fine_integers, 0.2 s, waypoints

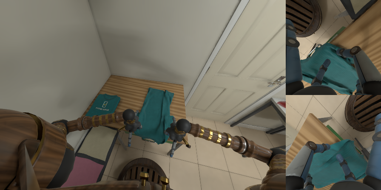R 416 -176 880, 14 0 -99, 5 100 0, 36, tips 0 -28 179, 146 0 157, 0 28 179, -143 0 160. L 424 153 878, 13 -1 -99, 1 100 -1, 37, tips 0 28 179, 144 0 159, 0 -28 179, -146 0 157. Base. Head 11 49. Camera 111 14 1696, 64 12 -76, 18 -98 0
41550,-17598,87990,788,30011,-5,3627,0,-2769,17874,14585,5,15714,20,2818,17861,-14336,2,15996,42369,15303,87756,152,30065,-97,3652,0,2800,17860,14401,-10,15942,-26,-2812,17873,-14557,-5,15732,0,0,0,1844,8549

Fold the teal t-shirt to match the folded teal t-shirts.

43802,-18439,88920,2516,30141,26,3610,0,-2761,17874,14538,5,15738,39,2871,17790,-14728,2,15604,44529,16168,88714,-1551,30184,-142,3686,0,2816,17937,14656,-10,15694,-26,-2800,17875,-14564,-5,15724,7,-6,0,1844,8549
